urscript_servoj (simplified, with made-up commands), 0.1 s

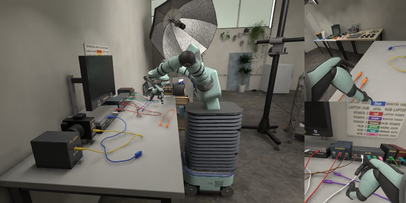R joints 124 36 -99 115 -159 75 -42, 525 103 87, 20 62 -76, 95 -31 0, 12, tips 14 22 91, 14 56 92, 5 37 62. L joints 150 80 -137 118 -133 136 -29, 441 413 140, 29 40 -87, 82 -58 1, 61, tips 13 11 103, 13 -89 104, 5 -37 62. Torso joints 134. Base. Camera 369 1413 423, 9 -96 -27, -100 -9 -2
right: servoj([2.1558, 0.6273, -1.7276, 1.9990, -2.7699, 1.3124, -0.7327])
right: rq_move(217)
right: set_thumb([0.014, 0.022, 0.091])
right: set_index([0.014, 0.056, 0.092])
right: set_middle([0.005, 0.037, 0.062])
left: servoj([2.6110, 1.4043, -2.3877, 2.0538, -2.3181, 2.3788, -0.5062])
left: rq_move(62)
left: set_thumb([0.013, 0.011, 0.103])
left: set_index([0.013, -0.089, 0.104])
left: set_middle([0.005, -0.037, 0.062])
set_torso([0.134])
set_base([0.000, 0.000, 0.0000])

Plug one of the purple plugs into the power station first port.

right: servoj([2.1527, 0.6368, -1.7280, 2.0058, -2.7737, 1.3088, -0.7304])
right: rq_move(216)
right: set_index([0.014, 0.056, 0.091])
left: servoj([2.6100, 1.3954, -2.3830, 2.0533, -2.3137, 2.3831, -0.5028])
left: rq_move(63)
left: set_thumb([0.013, 0.010, 0.103])
set_base([-0.004, 0.022, -0.0002])
